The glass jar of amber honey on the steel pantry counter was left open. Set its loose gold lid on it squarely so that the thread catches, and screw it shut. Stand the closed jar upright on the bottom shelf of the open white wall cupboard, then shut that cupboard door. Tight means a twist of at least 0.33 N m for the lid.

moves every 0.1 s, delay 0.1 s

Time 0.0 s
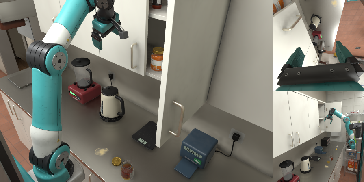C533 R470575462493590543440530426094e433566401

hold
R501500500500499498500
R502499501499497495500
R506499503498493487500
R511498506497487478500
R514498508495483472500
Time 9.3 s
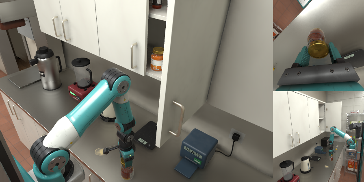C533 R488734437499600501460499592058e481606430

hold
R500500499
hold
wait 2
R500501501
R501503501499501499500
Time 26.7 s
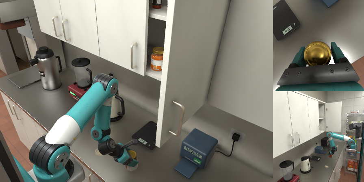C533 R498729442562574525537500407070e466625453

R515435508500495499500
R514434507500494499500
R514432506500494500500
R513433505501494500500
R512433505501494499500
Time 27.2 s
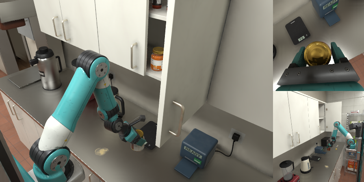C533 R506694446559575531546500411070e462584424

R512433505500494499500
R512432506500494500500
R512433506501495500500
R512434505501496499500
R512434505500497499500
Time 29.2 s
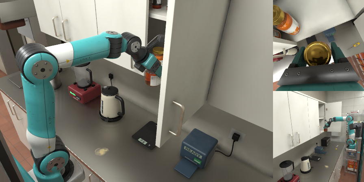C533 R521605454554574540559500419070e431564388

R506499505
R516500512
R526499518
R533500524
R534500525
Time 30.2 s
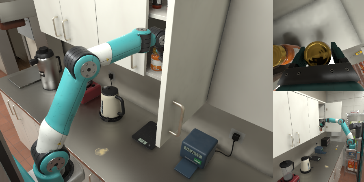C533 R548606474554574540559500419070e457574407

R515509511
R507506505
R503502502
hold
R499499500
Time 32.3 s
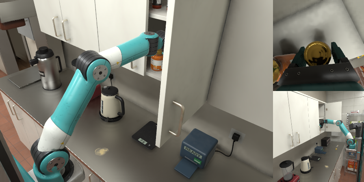C533 R554611478554574540559500419082e464580412

hold
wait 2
R498500498
R493499494
R484496487
R475494481499499500500
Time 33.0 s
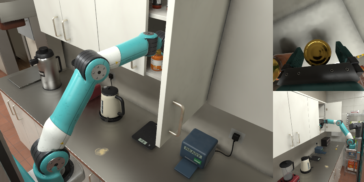C533 R553611477554574540559500419094e463579411

R468494474499500501500
R466494469
R466492463499501501500
R468490456497502502500
R477485449496505503500
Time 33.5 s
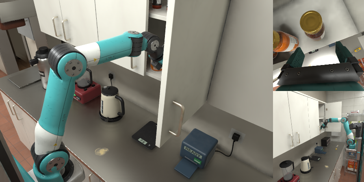C533 R536608462554575539559500419094e446568398

R488480445494507505500
R495476443493508506500
R498472444493508507500
R498469447494508508500
R494466450494509509500
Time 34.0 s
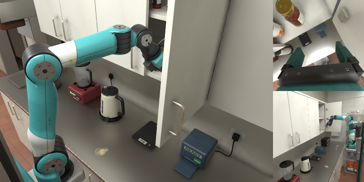C533 R529597433551582525549496413094e434564387

R485461458495508510500
R476458468496505510500
R468456475497504509500
R464457479499505507500
R468460473502506503500
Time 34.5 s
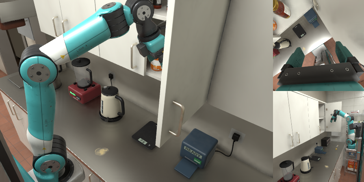C533 R519576413539591512539496408094e433564385

R474462461504509499500
R480465455504511495500
R485466452505512492500
R491465454506514489500
R498462458506516487500
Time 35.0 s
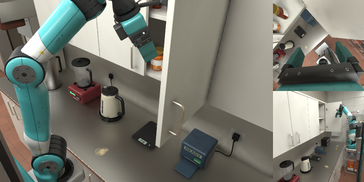C533 R505556393544589512523502403094e426564382

R511463469505514485500
R525467481503511484500
R533473490500507483500
R532478496497503483500
R527484501495501486500
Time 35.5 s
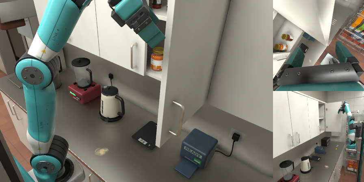C533 R511539379566575507503507400094e434564382

R519489502496500490500
R511493502498500494500
R506496501499500496500
R502499500
hold
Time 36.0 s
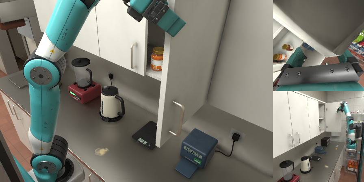C533 R521533379580561502503500400094e438565383

hold
hold
R499501503499499501500
R498503506499498502500
R492503511500496503500
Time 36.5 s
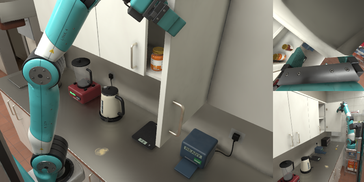C533 R521533380579561502504499400094e437565383

R485502516500493504500
R475499523500489505500
R467498531499485505500
R461497537499481505500
R460498540499479505500
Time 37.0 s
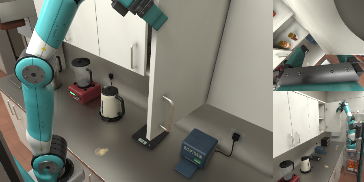C533 R509533392573567517523499403094e432564384

R461500542498477505500
R462502545498476505500
R467503548498475505500
R473504550497475504500
R480506553497476503500
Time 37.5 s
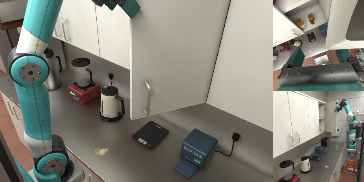C533 R490534415554573541561500421094e427564384

R485507555498477503500
R493510555499482503500
R500512554499485502500
R506513554499489501500
R512515553500492500500
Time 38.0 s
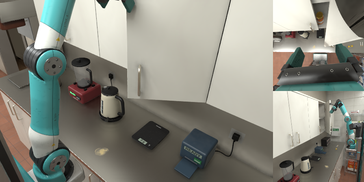C533 R485539444534577554585500447094e434565393

R515516549501495500500
R518518547502498500500
R520518542
R518516536502501499500
R517514528
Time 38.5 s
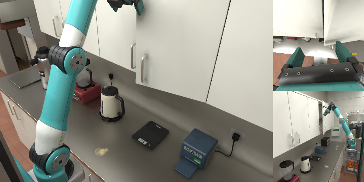C533 R494548469531576557588500452094e445571411

R514512522502501499500
R514511518501502499500
R511509515501502499500
R509507511
R508507509501501499500
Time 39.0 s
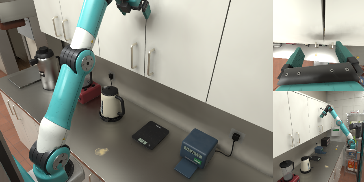C533 R501554479534574557586500449094e450577420

R507506508
R505503506501501499500
R504503504
R501501501
R500500501
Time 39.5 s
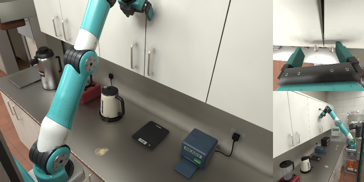C533 R504556483536573558585500448094e452579423

hold
hold
R498500498
R494500493
R486499484
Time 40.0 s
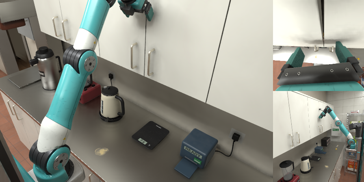C533 R504556482536573558585500448094e451579423

R480500477
R476500472
R475501471
R475500470
R478500474
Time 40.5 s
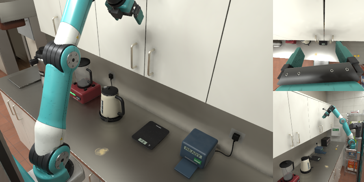C533 R494556470536573558585500448094e440571412

R483501479
R487501485
R493501491
R496501496
hold
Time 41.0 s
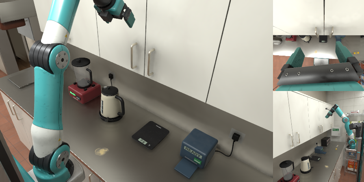C533 R485556460536573558585499448094e434567404

R500500500
hold
hold
hold
hold
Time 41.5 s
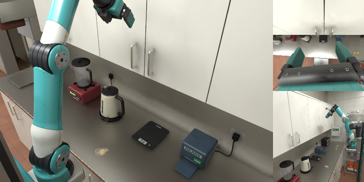C533 R485556460536573558585499448094e433567404

hold
hold
hold
hold
hold
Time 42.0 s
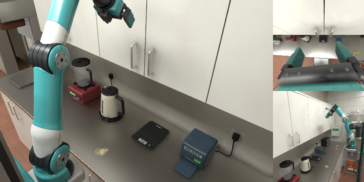C533 R485556460536573558585499448094e433567404

done
